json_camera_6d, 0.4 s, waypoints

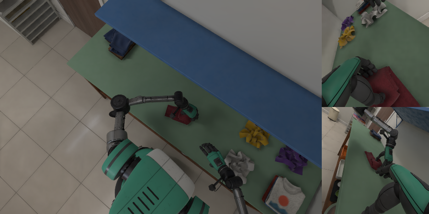R 262 283 1072, -13 5 99, -45 -89 -2, 96, tips 15 -12 123, 21 106 124, 4 107 125, -13 107 121, -28 104 102. L 174 61 1219, -5 24 97, -87 -48 8, 56, tips 15 -12 124, 21 -82 125, 3 -82 125, -13 -83 122, -28 -85 109. Base. Camera 1219, 0 -27 -96
{"right": {"position": [0.262, 0.283, 1.072], "rotation": [-0.882, 0.452, -0.132, -0.454, -0.891, -0.017], "gripper": 0.096, "thumb": [0.015, -0.012, 0.123], "index": [0.021, 0.106, 0.124], "middle": [0.004, 0.107, 0.125], "ring": [-0.013, 0.107, 0.121], "little": [-0.028, 0.104, 0.102]}, "left": {"position": [0.174, 0.061, 1.219], "rotation": [-0.488, 0.841, -0.235, -0.872, -0.484, 0.079], "gripper": 0.056, "thumb": [0.015, -0.012, 0.124], "index": [0.021, -0.082, 0.125], "middle": [0.003, -0.082, 0.125], "ring": [-0.013, -0.083, 0.122], "little": [-0.028, -0.085, 0.109]}, "base": [0.000, 0.000, 0.000]}

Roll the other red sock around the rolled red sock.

{"right": {"position": [0.262, 0.282, 1.072], "rotation": [-0.882, 0.452, -0.132, -0.454, -0.891, -0.017], "gripper": 0.096, "thumb": [0.015, -0.012, 0.123], "index": [0.021, 0.106, 0.124], "middle": [0.004, 0.107, 0.125], "ring": [-0.013, 0.108, 0.122], "little": [-0.028, 0.104, 0.102]}, "left": {"position": [0.173, 0.062, 1.223], "rotation": [-0.488, 0.840, -0.235, -0.871, -0.484, 0.079], "gripper": 0.056, "thumb": [0.015, -0.011, 0.124], "index": [0.021, -0.082, 0.125], "middle": [0.004, -0.082, 0.125], "ring": [-0.013, -0.083, 0.122], "little": [-0.028, -0.084, 0.109]}, "base": [0.000, 0.000, 0.000]}
